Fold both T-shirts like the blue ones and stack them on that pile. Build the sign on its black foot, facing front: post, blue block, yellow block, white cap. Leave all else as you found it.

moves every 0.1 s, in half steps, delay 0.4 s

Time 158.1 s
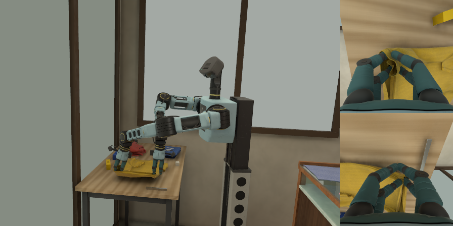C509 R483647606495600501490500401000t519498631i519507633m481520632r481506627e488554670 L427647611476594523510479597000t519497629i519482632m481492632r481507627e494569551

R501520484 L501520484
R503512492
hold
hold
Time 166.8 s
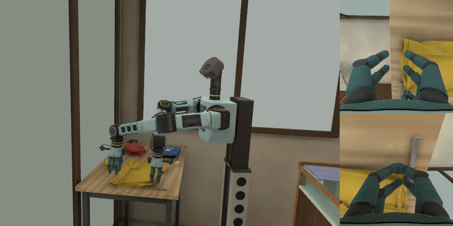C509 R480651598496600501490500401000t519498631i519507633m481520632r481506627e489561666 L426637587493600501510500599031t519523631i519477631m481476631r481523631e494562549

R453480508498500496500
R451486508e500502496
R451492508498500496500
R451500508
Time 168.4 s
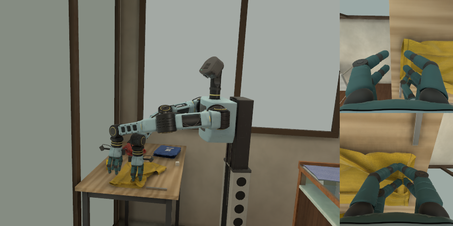C509 R454654600501600500490500401000t519498631i519507633m481520632r481506627e492570661 L426637587493600501510500599031t519523631i519477631m481476631r481523631e494562550

hold
hold
hold
hold
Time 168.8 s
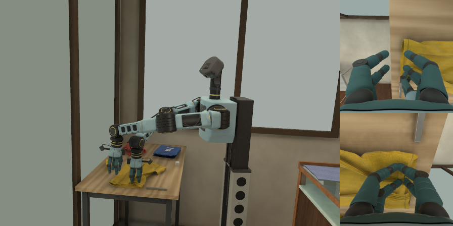C509 R453656600500600500490500401000t519498631i519507633m481520632r481506627e493572660 L426637587493600501510500599031t519523631i519477631m481476631r481523631e494562550

R504498504
hold
R503496506
hold
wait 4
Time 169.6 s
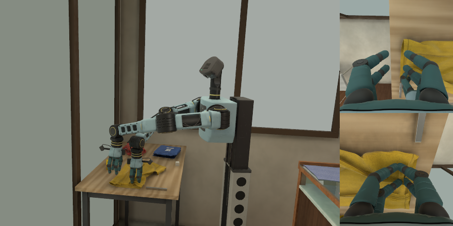C509 R454656601500600500490500401000t519498631i519507633m481520632r481506627e492572661 L426637587493600501510500599031t519523631i519477631m481476631r481523631e494562550

hold
R502500500t500524484i500463472m500461477r500525479
Rt500510492i500478485m500473487r500509492
Rt500489499i500502496m500492497r500484502
R502498500t500480500i500515499m500503499r500472504
R502498500t500482501i500516500m500506500r500471504
R502498500
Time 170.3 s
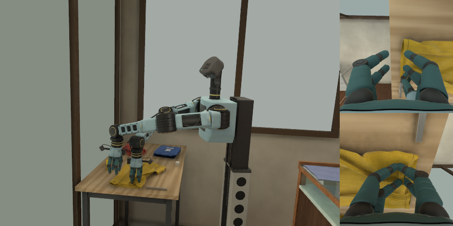C509 R453656601500600500490500401000t519498631i519507632m481520632r481506627e493572660 L426637587493600501510500599031t519523631i519477631m481476631r481523631e494562550

R502498500m500504500r500492500
R502498500m500501500r500499500
R500498500
R500496500500502502500
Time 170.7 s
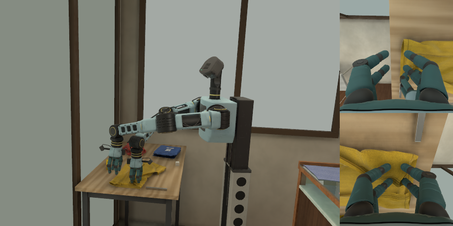C509 R453656600500600500490500401025t519479631i519520631m481522631r481478631e493572660 L426637587493600501510500599031t519523631i519477631m481476631r481523631e494562550

R500486500
R502472502
R502454502500500500500
R504440504500496500500e487460515
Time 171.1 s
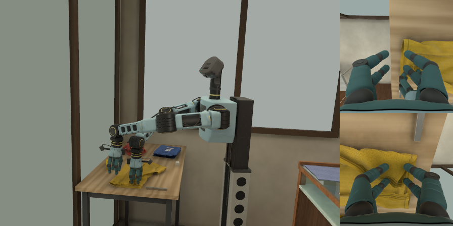C509 R453656600500600500490500401029t519477631i519523631m481523631r481477631e493572659 L426637587493600501510500599031t519523631i519477631m481476631r481523631e494562550

R505434510500486500500
R509436517500472500500
R518442528500462500500
R523446538500458500500
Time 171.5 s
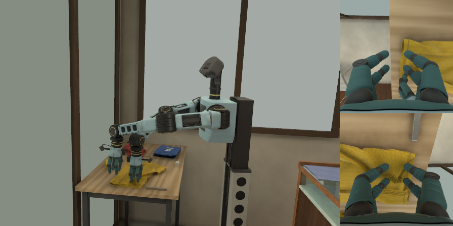C509 R453650600500600500489500401029t519477631i519523631m481523631r481477631e492569661 L426637587493600501510500599031t519523631i519477631m481476631r481523631e494562550

R530452547500458500500
R536458553500460498500
R539464558500462498500
R539472560500466498500e494464570
